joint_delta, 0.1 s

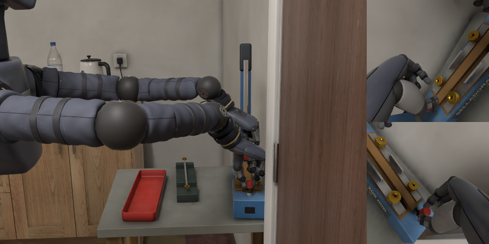R joints 91 31 -99 81 -118 53 -129, 682 -124 91, 3 0 -100, 98 19 3, 5, tips 17 33 124, 16 59 125, 6 45 62, -10 43 56, -22 42 51. L joints 80 18 -76 65 56 -61 16, 727 70 116, 12 14 -98, -87 50 -4, 15, tips 15 -26 124, 15 -67 125, 6 -44 72, -10 -41 65, -21 -39 59. Torso joints 680. Base. Camera 374 -1163 525, 13 96 -24, 99 -14 -2

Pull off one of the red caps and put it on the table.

R508501504501508507495495t500512496i502488496m500500500r500500500l500500500 L509521453535397482527501t500500500i500500500m500500501r500500501l500500500 B500500500
